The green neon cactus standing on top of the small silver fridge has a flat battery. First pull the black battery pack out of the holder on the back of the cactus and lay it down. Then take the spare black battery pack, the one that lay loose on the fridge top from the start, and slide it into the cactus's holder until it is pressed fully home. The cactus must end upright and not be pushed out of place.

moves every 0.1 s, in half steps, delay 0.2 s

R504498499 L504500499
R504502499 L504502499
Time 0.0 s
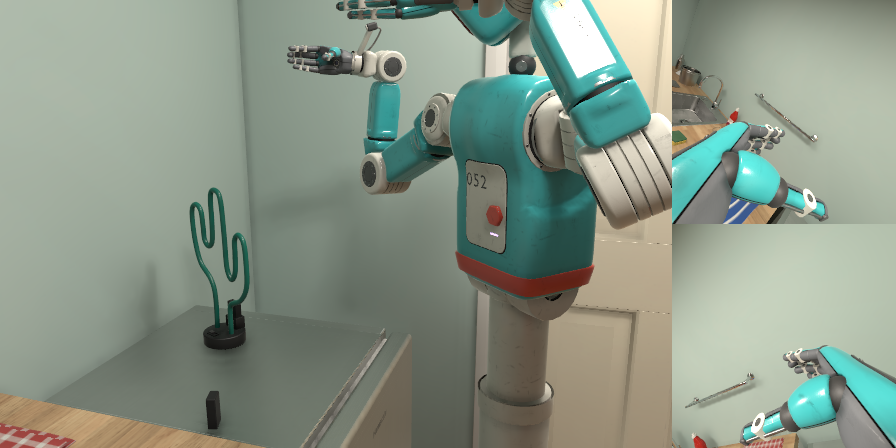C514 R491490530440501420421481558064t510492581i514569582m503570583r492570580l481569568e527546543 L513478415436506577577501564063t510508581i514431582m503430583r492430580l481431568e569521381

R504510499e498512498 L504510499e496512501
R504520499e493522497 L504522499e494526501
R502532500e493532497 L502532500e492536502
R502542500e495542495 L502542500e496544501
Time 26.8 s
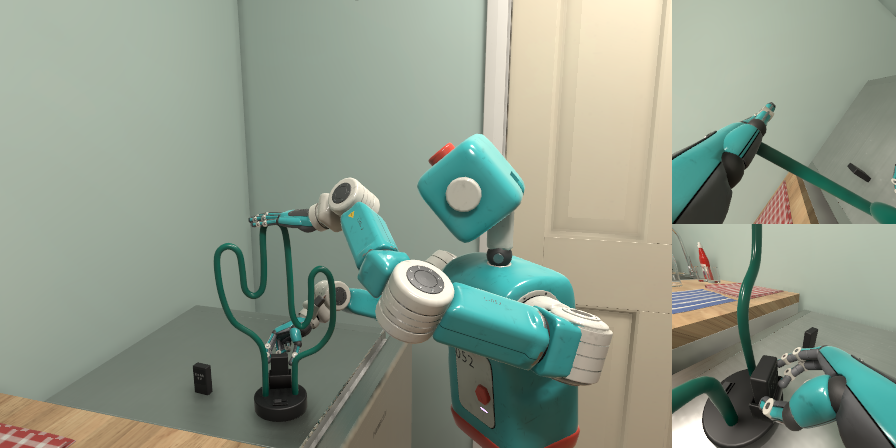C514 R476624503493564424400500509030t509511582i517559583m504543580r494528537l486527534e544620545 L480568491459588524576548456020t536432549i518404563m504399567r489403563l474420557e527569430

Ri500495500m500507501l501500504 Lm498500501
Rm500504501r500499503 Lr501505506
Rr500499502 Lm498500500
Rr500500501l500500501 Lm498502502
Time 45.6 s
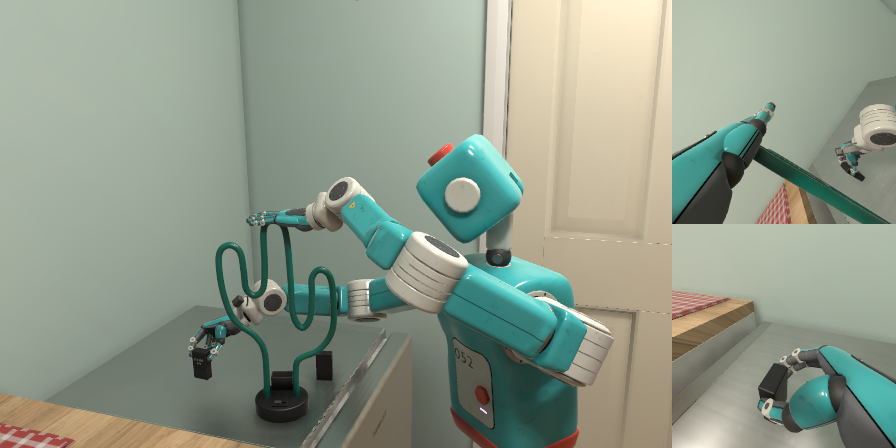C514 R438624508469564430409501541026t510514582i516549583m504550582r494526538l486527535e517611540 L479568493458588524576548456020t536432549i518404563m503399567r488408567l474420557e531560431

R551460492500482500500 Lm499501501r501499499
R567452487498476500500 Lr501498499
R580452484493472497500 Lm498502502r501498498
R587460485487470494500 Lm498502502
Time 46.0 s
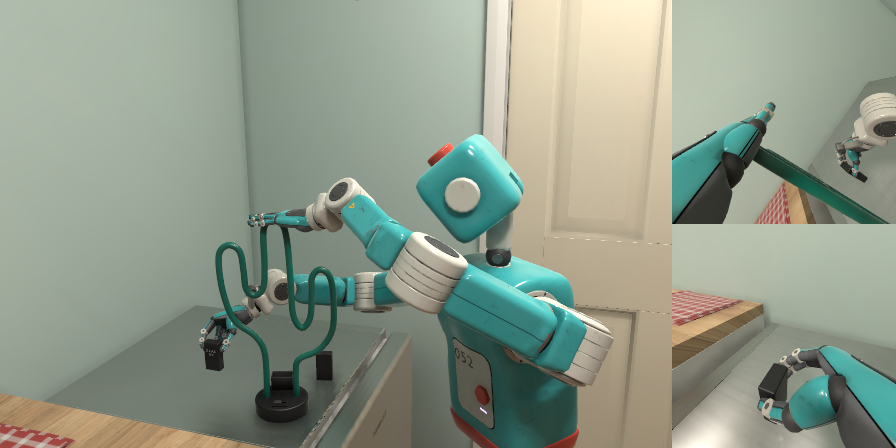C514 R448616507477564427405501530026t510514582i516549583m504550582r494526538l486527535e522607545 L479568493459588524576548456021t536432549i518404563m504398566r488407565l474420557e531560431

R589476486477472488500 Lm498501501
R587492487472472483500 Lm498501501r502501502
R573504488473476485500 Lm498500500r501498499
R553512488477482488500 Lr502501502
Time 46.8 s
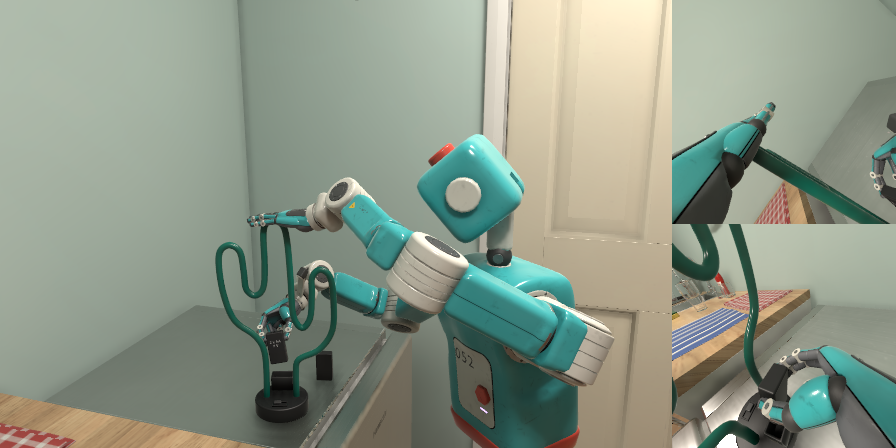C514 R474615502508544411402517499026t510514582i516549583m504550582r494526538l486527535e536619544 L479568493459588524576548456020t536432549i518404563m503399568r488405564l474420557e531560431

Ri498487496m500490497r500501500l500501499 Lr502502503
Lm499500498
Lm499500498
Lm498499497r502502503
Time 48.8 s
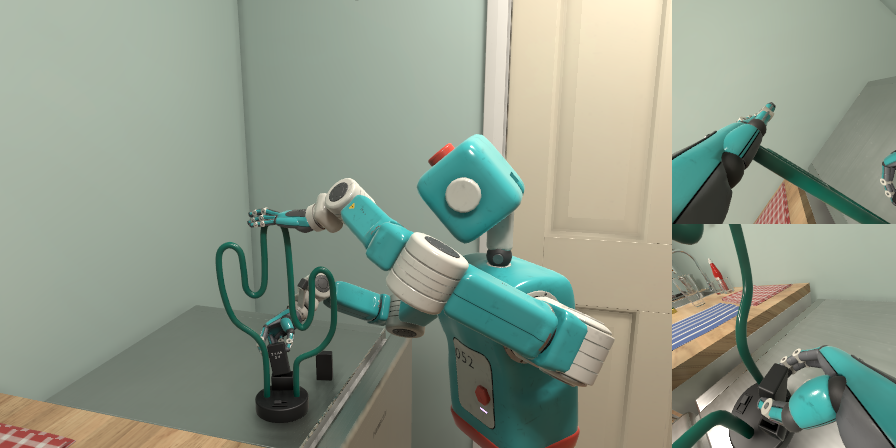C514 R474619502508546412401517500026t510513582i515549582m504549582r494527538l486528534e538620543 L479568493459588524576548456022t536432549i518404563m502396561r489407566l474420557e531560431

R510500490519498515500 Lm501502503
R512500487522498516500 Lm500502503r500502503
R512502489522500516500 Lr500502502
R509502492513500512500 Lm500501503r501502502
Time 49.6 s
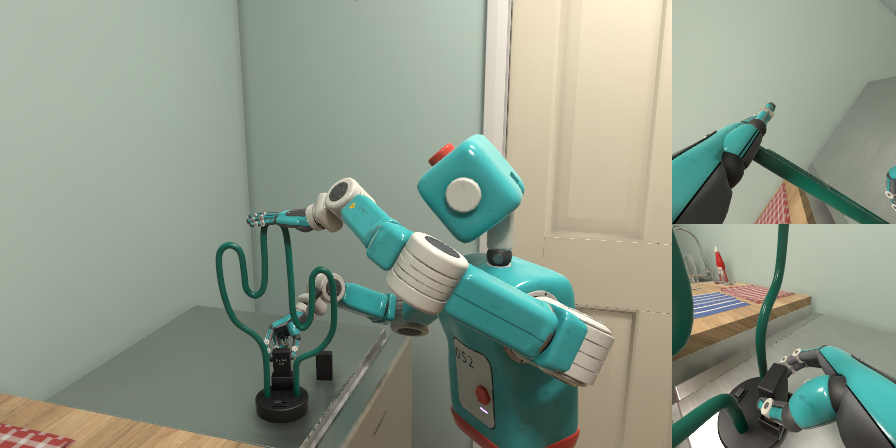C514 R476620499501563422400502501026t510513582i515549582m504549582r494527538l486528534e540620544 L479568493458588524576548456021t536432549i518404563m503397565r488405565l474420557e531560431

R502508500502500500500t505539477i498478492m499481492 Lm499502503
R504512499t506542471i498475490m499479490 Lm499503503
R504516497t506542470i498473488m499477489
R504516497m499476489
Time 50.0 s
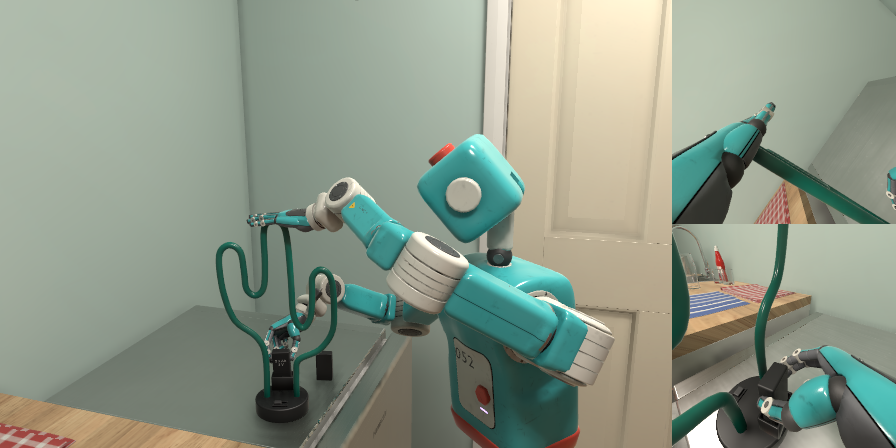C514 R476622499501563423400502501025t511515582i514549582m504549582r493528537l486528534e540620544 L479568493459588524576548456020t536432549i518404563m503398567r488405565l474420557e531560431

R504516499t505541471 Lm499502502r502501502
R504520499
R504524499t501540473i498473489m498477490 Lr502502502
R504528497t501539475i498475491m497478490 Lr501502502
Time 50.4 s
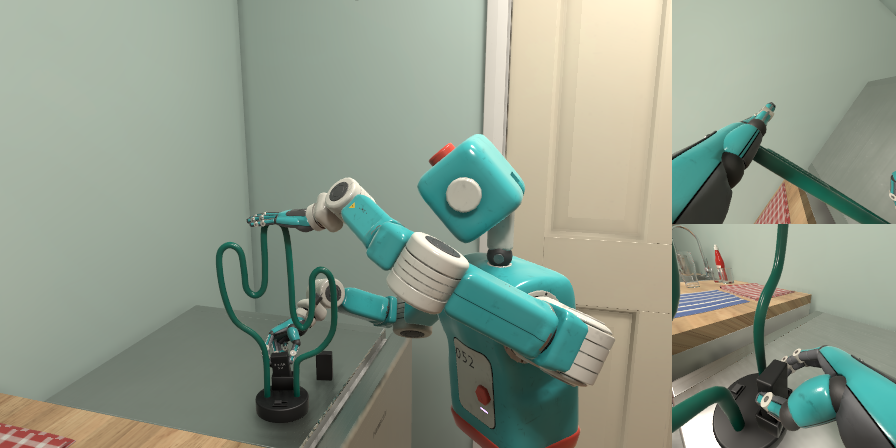C514 R475623499500563422400501501024t515515581i515550582m506549582r493528537l486528534e541621543 L479568493458588524576548456020t536432549i518404563m503400568r488403563l474420557e531560431

R504530497t500538476i497476491m498479490 Lr502503504
R504524497t499537477i498476492m498479491 Lm499500500
Ri496477492
R505502493t495536480i490479494m499482492 Lm499500500
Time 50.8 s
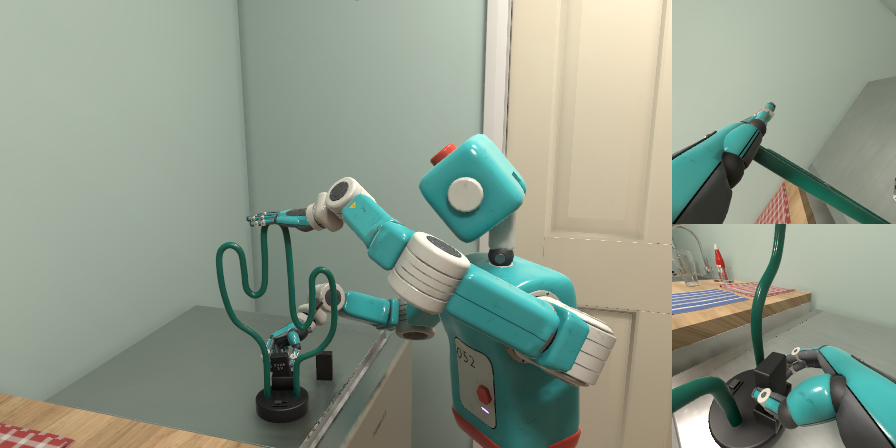C514 R475626500500563422400501501024t522515581i523549582m504548582r493528537l486528534e541622543 L479568493459588524576548456019t536432549i518404563m503400568r488402562l474420557e531560431

R507492493t493533485i491481495m495484494
R505492495t493529487i495482495m496485494 Lr502504504
Rt496529487m498484494 Lm499500500
hold
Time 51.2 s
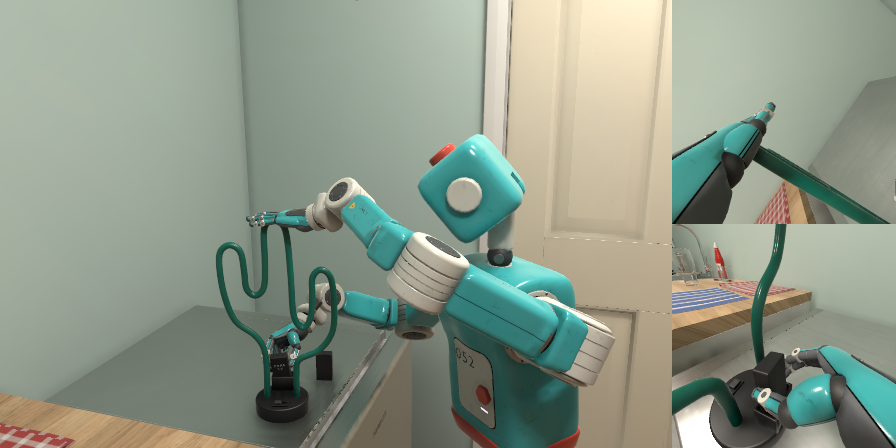C514 R476625499501563423400502500025t519515581i517550583m505549583r493528537l486528534e541622543 L479568493458588524576548456020t536432549i518404563m503400568r488403563l474420557e531560431

Rt498530486i497481494m499483493 Lr501503503
Lm499501502
Rt498531485i497480494
Rt498532484m501482493 Lm499501502
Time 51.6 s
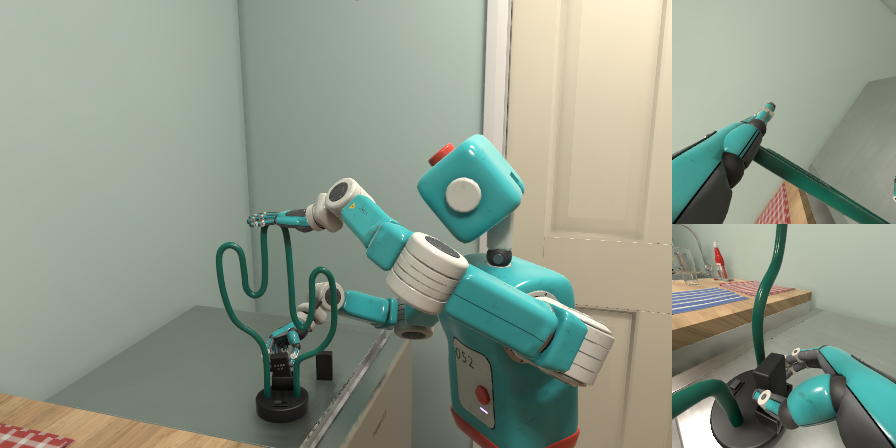C514 R476625499501563423400502500025t518515581i516550583m503549583r493528537l486528534e541621543 L479568493458588524576548456020t536432549i518404563m503398567r489406566l474420557e531560431

Rt498533483i497479493m501482492 Lm499501501
R504502497t498526490i498484496m500486495 Lm499502502r501501501
Rt499510498i500494499m499495499 Lr501500501
Rt500499500i500501500m499501500
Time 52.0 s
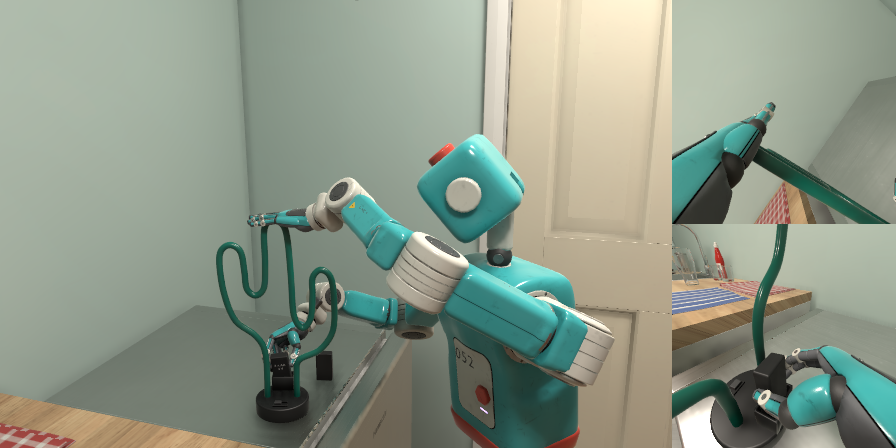C514 R476625499501563423400502501025t518515581i516550583m504549583r493528537l486528534e541622543 L479568493458588524576548456020t536432549i518404563m503399568r488407566l474420557e531560431

Rt500497500i500503500m499503500 Lr502500501
Rt500496500i500505500m499505500 Lr502501501
Rt496487500i499511500m500512500r500500502l500499502 Lm499500499r502503503
Rt494490501i499507500m501508500r500499503 Lr502504504
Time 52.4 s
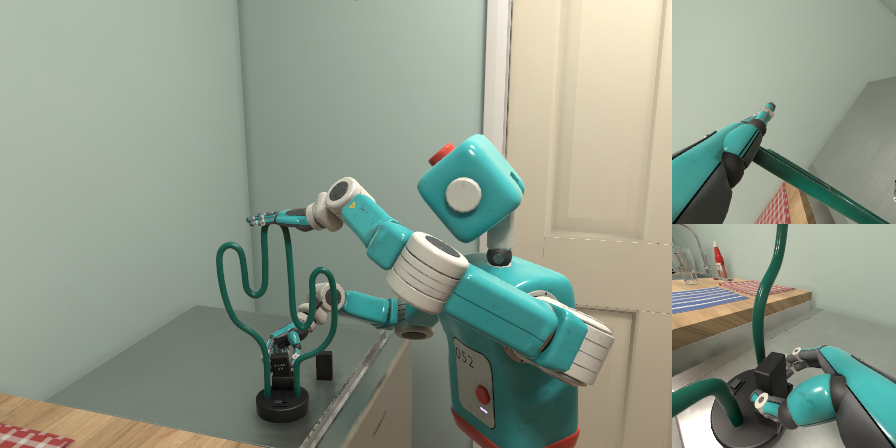C514 R476625499501563423400502501032t519512582i517554583m502553583r493528537l486528534e541622543 L479568493458588524576548456019t536432549i518404563m503400569r488403563l474420557e531560431

Rt493494500i499502499m502503499r500499505l500499503 Lm499499498r502505505
R502494502t495496500i500501500m501502500 Lr502502502
R502478510500500502500r500499503l500500502 Lm499499497r502505504
R504464520501500506500r500500501 Lm499499497r502505504
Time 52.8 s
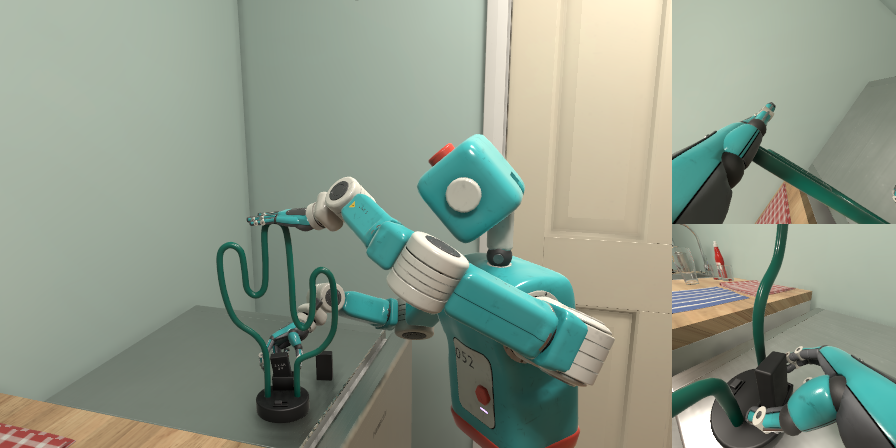C514 R476625499501563423400502501049t511502582i516560583m504560583r493527542l485526537e541621543 L479568493458588524576548456019t536432549i518404563m503400570r488404565l474420557e531560431

R504460520505500517500r500500501 Lm499499497r502502501
R505464513510500529500l501500501 Lm499498496r502502500
R506468509511500533500 Lm499498495
R505470507511500535500 Lm499497495r501503501
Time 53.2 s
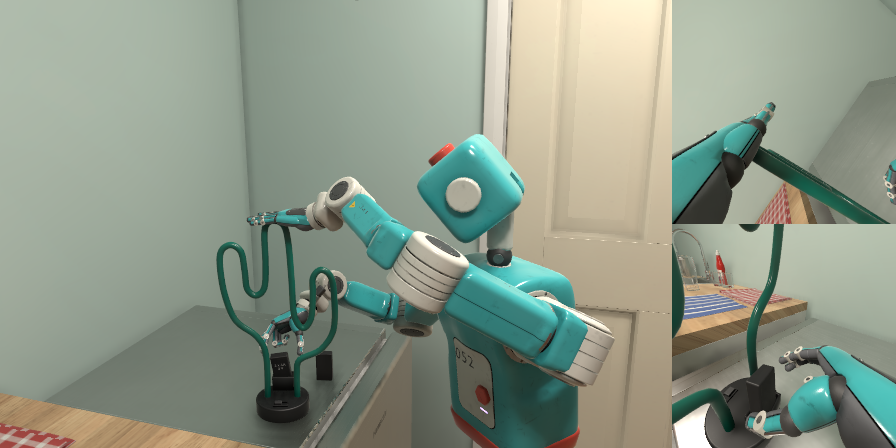C514 R476618503494566425400491500053t510500582i516562583m504562583r493527543l485526538e542621544 L479568493458588524576548456020t536432549i518404563m503400569r489404564l474420557e531560431

R505474505511500533500 Lm499498495
R505478505507500527500 Lm499499498
R505486503505500515500 Lm499501500r501500500
Lr501500501
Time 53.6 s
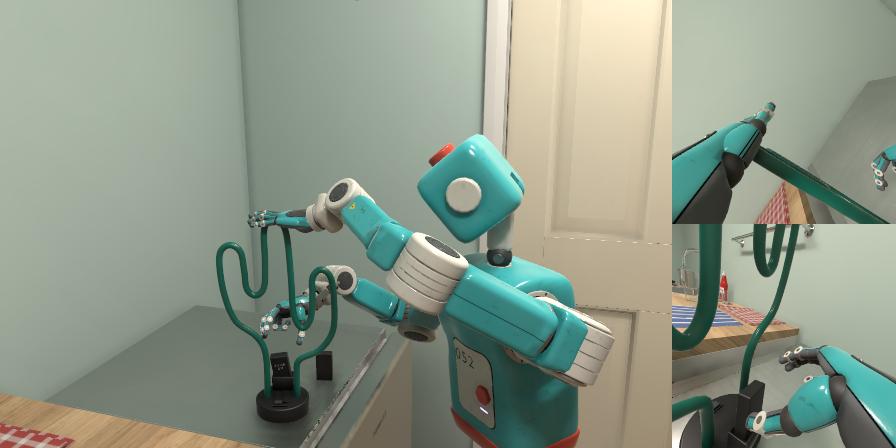C514 R476613505478568430405468499053t510500582i516562583m504562583r493527543l486526539e545623542 L479568493459588524576548456022t536432549i518404563m502396562r489406564l474420557e531560431

R502500500500500502500 Lm500501502r501499500
R502500500 Lr501501501
Lm500501502
Lm499502502r500501502
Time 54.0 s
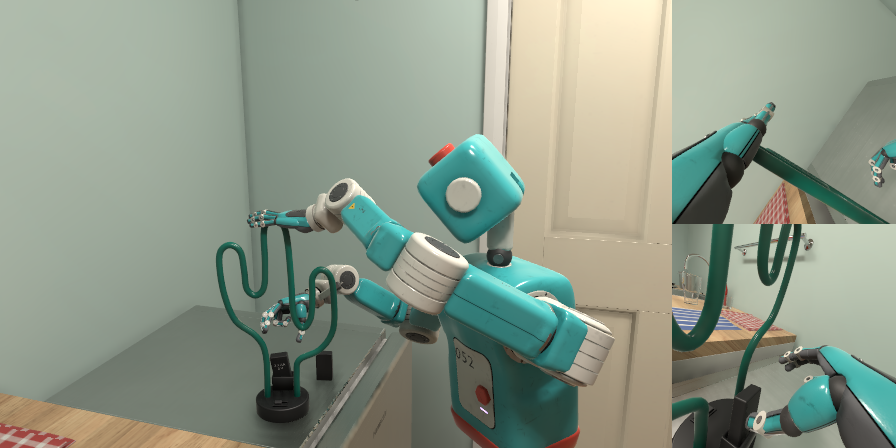C514 R476612505476568430406466499053t510500582i516562583m504562583r493527543l486526539e545623542 L479568493459588524576548456021t536432549i518404563m503397563r489405564l474420557e531560431

Rt509505501i500504499m500502500r500500501 Lm499502503
Rt529522497i501515495m500512500r500498510l500499504
Rt537540486i501523489m500523496r498515531l498504519
Rt525551473i501525484m499533486r496549531l492525529 Lm499501502r501502503
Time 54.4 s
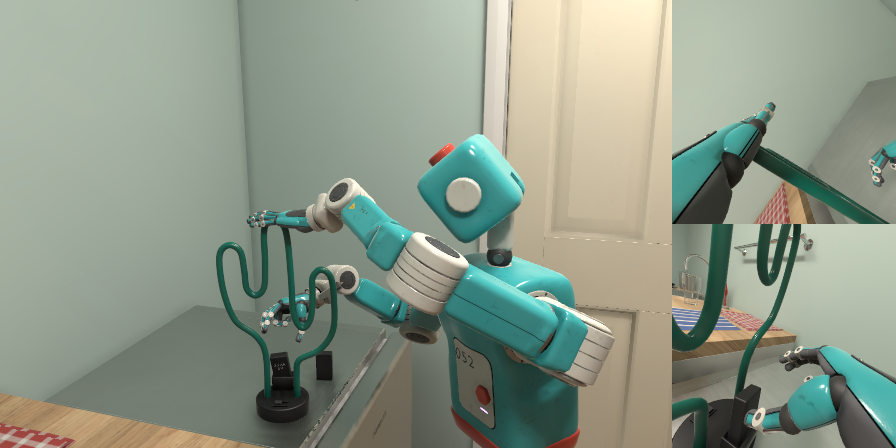C514 R476612505476568430406466499051t523506583i516568582m504566583r493526546l486526540e545623542 L479568493459588524576548456020t536432549i518404563m503398565r488405564l474420557e531560431

Rt500548470i501518486m499525485r495569507l486550515
Rt488531480m499513490l489548498
Rt493513491i500503497r500517491l496523493 Lm499501502r502501502
Rt497502499i498493507m500495504r501501498l500507495
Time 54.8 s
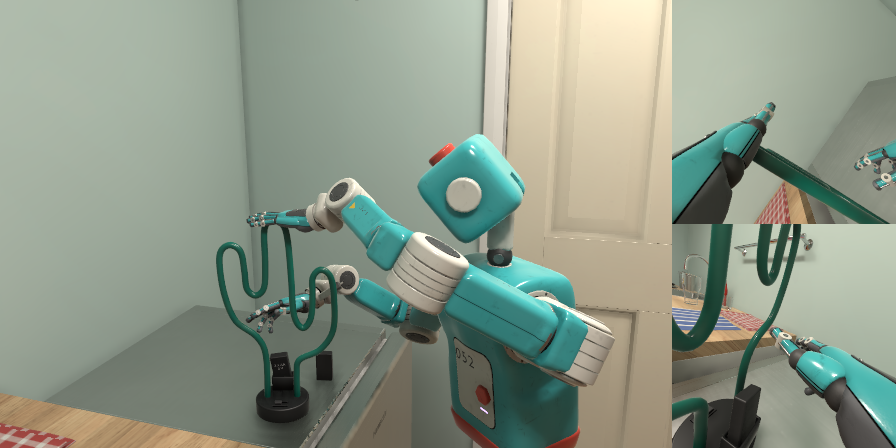C514 R476612505476568430406466499024t544563552i518594565m503599569r488590570l473570565e545623542 L479568493458588524576548456020t536432549i518404563m503398566r488404564l474420557e531560431

Rt497491506i494474517m499470515r501484509l501497502
Rt491482509i494453518m500441503r502456507l504477508 Lm499502502
Rt483474505i497449509m501439478r504440485l510454496 Lm499503503r502504504
Rt479473497i500462500m502463467r504455469l510457477
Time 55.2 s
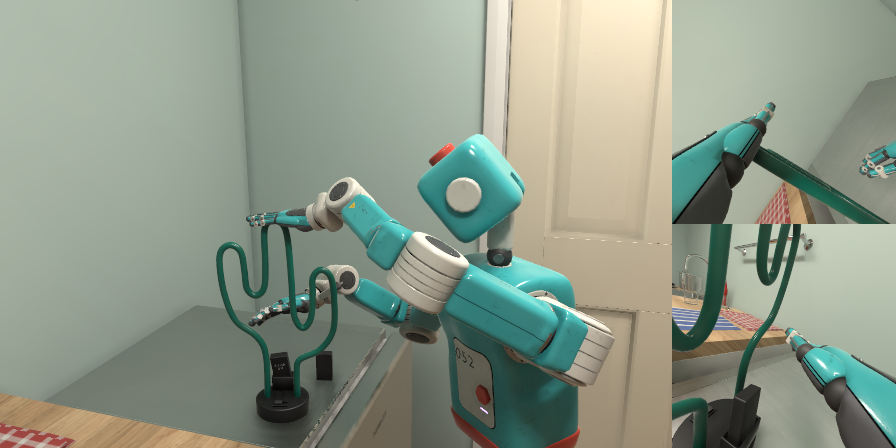C514 R476612505476568430406466499000t537557557i512568582m502566583r490571578l474568565e545623542 L479568493458588524576548456020t536432549i518404563m503399567r488403562l474420557e531560431

Rt484480496i500482497r502482470 Lm499500500r502503503
Rt491489496l503494484
Rt495496497m500499497r500500495l503500496
R503500495t498499498i500501500r500500498l501500497 Lm499500500
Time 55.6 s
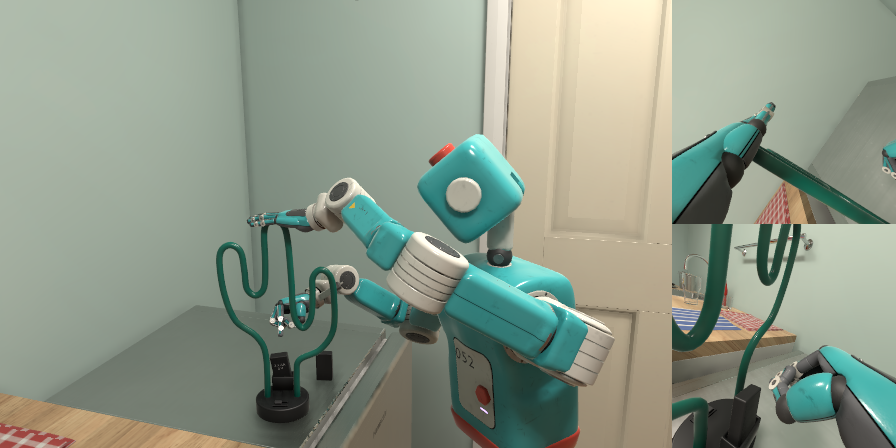C514 R476612505476568430406466499000t517530556i511532582m504529550r493527546l484525543e545623542 L479568493458588524576548456020t536432549i518404563m503399568r488405565l474420557e531560431

R501506484t498500499i500501500m500500499l501500497
R497512472t499500499l500500498
R496514468
R496516470t500501499i500501500 Lm499501501r502501501
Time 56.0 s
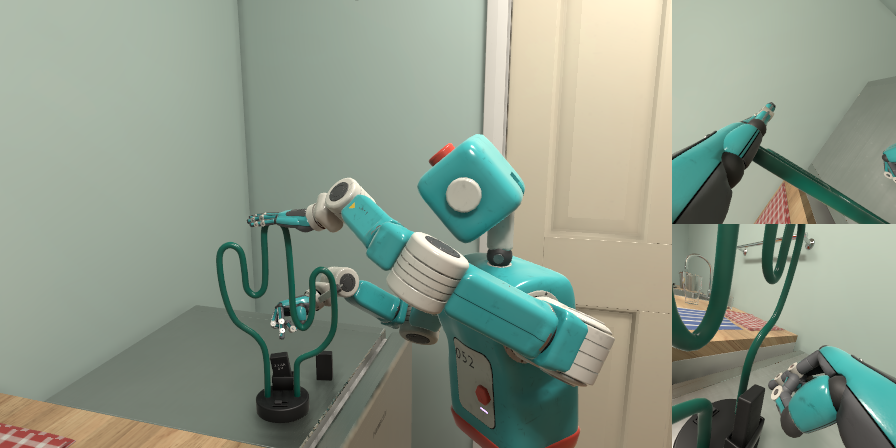C514 R475614502476568430406466499000t514529554i512530582m504529549r493527544l485525540e544624542 L479568493458588524576548456020t536432549i518404563m503398567r488405565l474420557e531560431

R500518482
R503518493
R507514503 Lm499501501
R512510508
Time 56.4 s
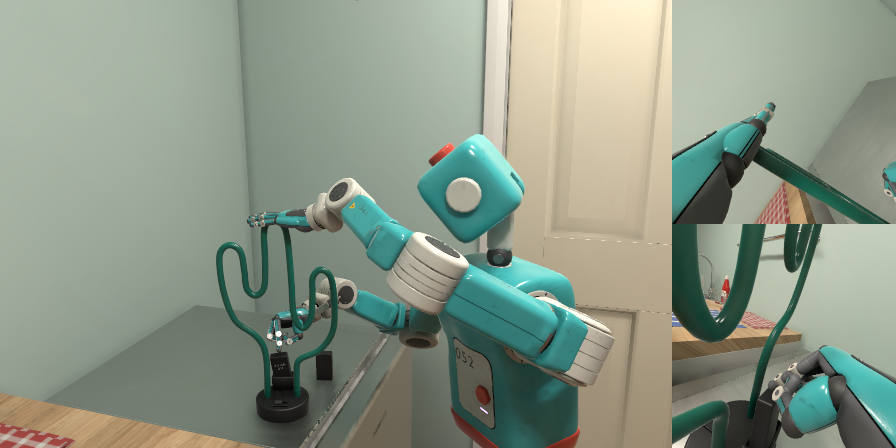C514 R475617498476568430406466499000t514529554i512530581m504529549r493527544l485525540e544625540 L479568493458588524576548456020t536432549i518404563m503398567r489405565l474420557e531560431

R514512509
R512516508i499501500 Lm499502502r501501502
R505520503
R500522500i499496499
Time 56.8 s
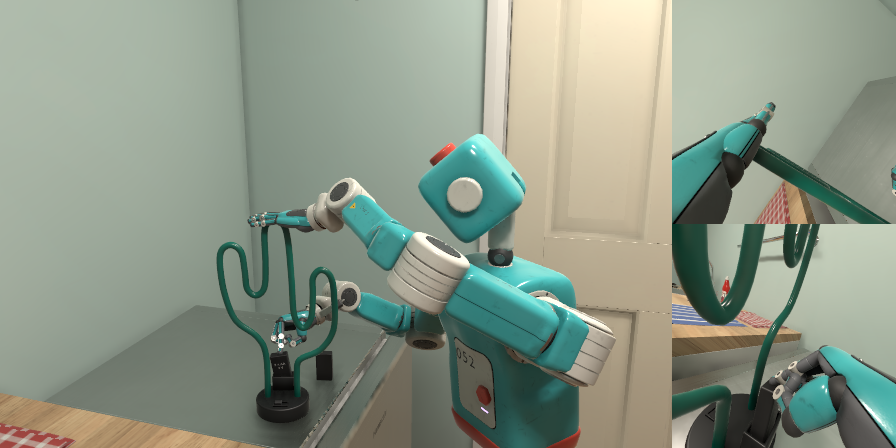C514 R477618500476567430406465499000t514529553i512537584m504529549r493527544l485525540e547626540 L479568493459588524576548456020t536432549i518404563m503399567r489405564l474420557e531560431

R498520498 Lr501502503
Ri499492498 Lr501502503
Lr501502503
R497516496i498490497 Lm499500501
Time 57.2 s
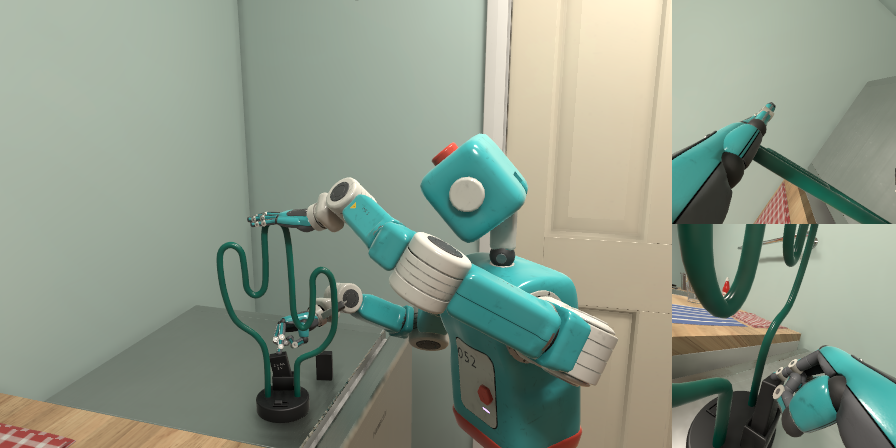C514 R477619500475567430407464499000t514529553i513541585m504529549r493527544l485525540e548626540 L479568493459588524576548456020t536432549i518404563m503400568r488402562l474420557e531560431

Ri499487496
Ri499485496 Lr502504505
Ri500485495 Lm499502502
Ri501487496 Lm499503503
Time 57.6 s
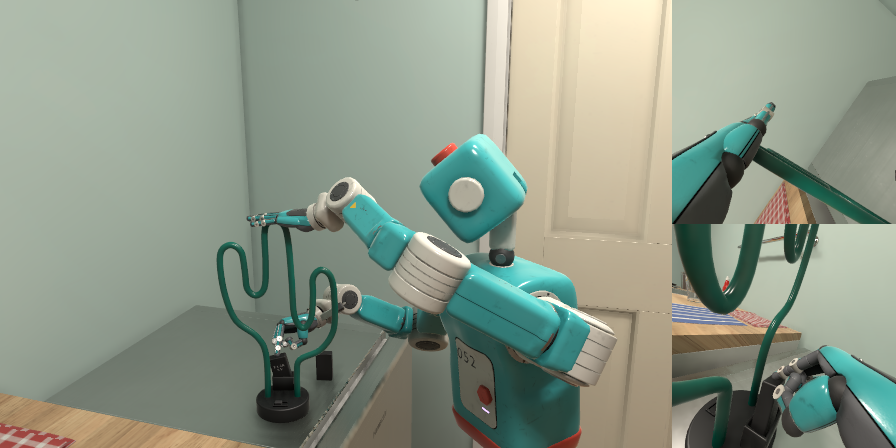C514 R476620500475567430407464499000t514529553i511538584m504529549r493527544l485525540e547626539 L479568493459588524576548456020t536432549i518404563m503398567r488402562l474420557e531560431

R502512498i502487495
Ri502488495 Lm499500500r502503504
R504512499i502488495
R506514499 Lm499499499r502503503
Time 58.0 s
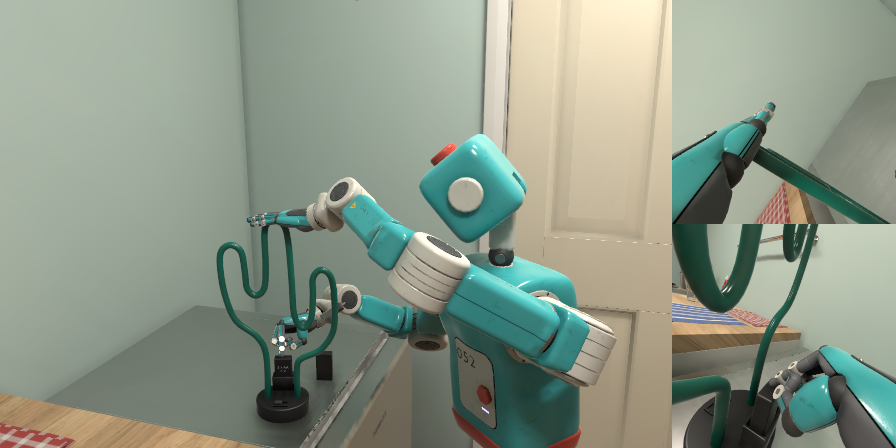C514 R476620500475567430407465499000t514529553i512533583m504529549r493527544l485525540e547626540 L479568493458588524576548456019t536432549i518404563m503400569r488403563l474420557e531560431

R508514500 Lr502504504
Ri503489495 Lr502505505
hold
Lm499500500r502505505
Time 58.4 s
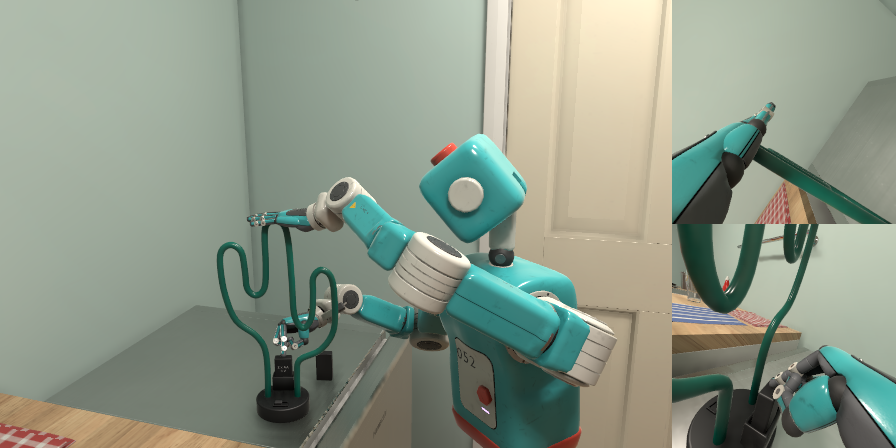C514 R477620500475567430407464499000t514529553i511533583m504529549r493527544l485525540e548626540 L479568493458588524576548456020t536432549i518404563m503399567r489403563l474420557e531560431

Lr502504504
Lr501505505
R500502500i504486494 Lr501504504
R498486498501500496500 Lm498501500r501505505
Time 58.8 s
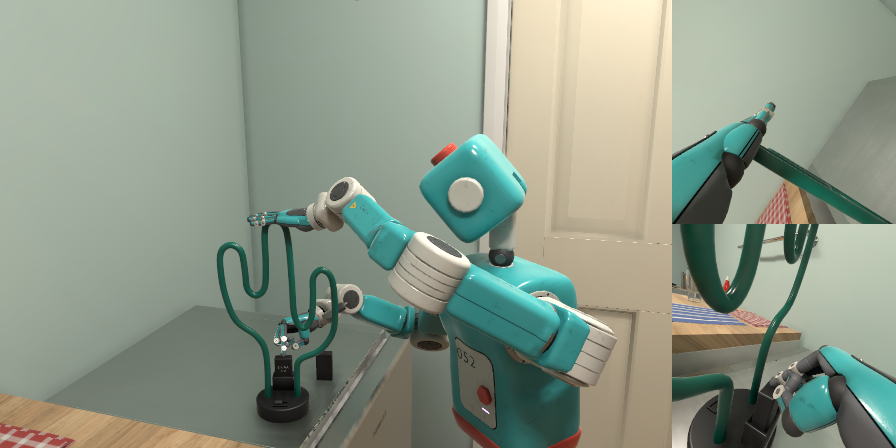C514 R477620500475567430407464499000t514529553i511534583m504529549r493527544l485525540e548626539 L479568493458588524576548456020t536432549i518404563m503398567r489404564l474420557e531560431

R497474505498500488500 Lr501505504
R499470515494500479500i500500499 Lr501505504
R498478523492500469500i499505502 Lr501504503
R500488529489500464500i499505502 Lm500499499r501504503
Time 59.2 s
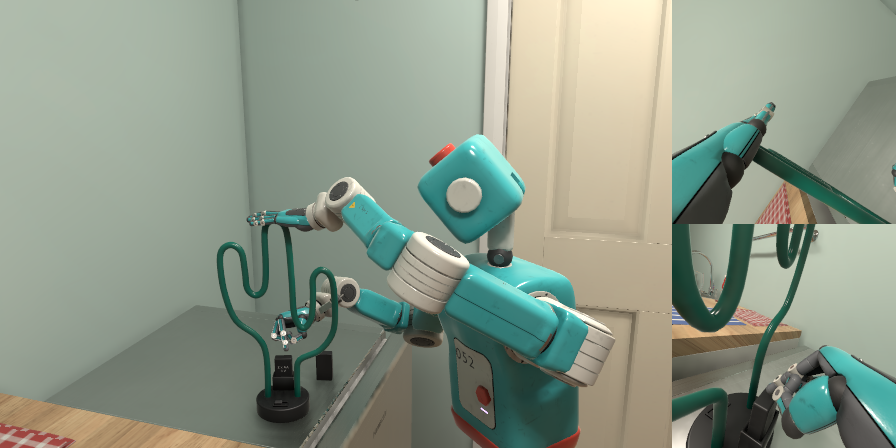C514 R476616501481568429404473499000t514529553i513525579m504529549r493527544l485525540e544623542 L479568493458588524576548456020t536432549i518404563m502399567r489404564l474420557e531560431

R502494528489500465500 Lr501503501
R502496522492500471500i500502501 Lm501499499r501503502
R502498512495500483500i500502501 Lr500501499
Lr500502500
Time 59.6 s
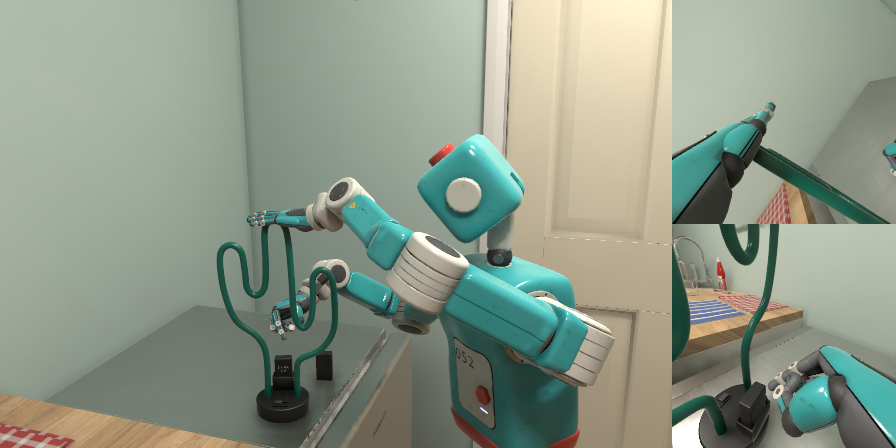C514 R476614507498565424400497501000t514529553i512530582m504529549r493527544l485525540e540618546 L479568493458588524576548456021t536432549i518404563m502398565r489406565l474420557e531560431

Lr500500499
Lm500501502r501500500
Lr501499499
Rt500500503i499503501m500500501 Lr501500501
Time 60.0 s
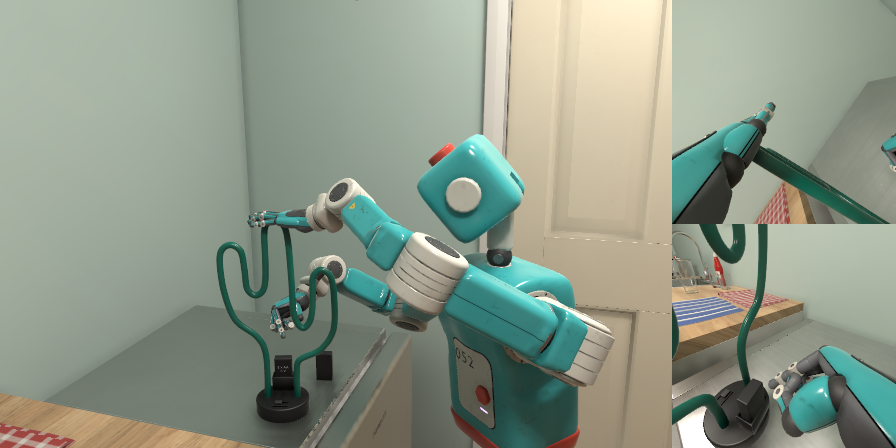C514 R476614507499564423400500501000t514529553i512531582m504529549r493527544l485525540e540618546 L479568493459588524576548456021t536432549i518404563m503397565r488406564l474420557e531560431

R502498500t499497515i499514503m500501511 Lm499503504
Rt497484526i501527502m499512525 Lm499503504r500500501
Rt497468524i503530499m499532530l501500500 Lm499504505
Rt497467513i504525497m500539521 Lr500500501
